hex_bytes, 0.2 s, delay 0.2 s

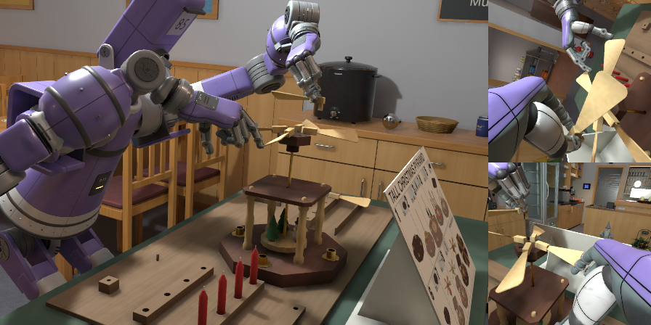R -6 207 935, 32 83 45, 94 -22 -25, 59, tips 15 -4 124, 15 97 125, 6 43 75, -10 41 66. L 155 118 1057, 45 83 -32, 49 7 87, 1, tips 15 -34 124, 16 -57 126, 6 -44 67, -10 -42 59. Base. Camera 485, 2 25 97, 100 -6 0

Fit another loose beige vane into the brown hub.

8008008008008008006288008008008008008008008008008008008008FC7658368DD8029BFFFF800800800800800800800800800800800800800800800
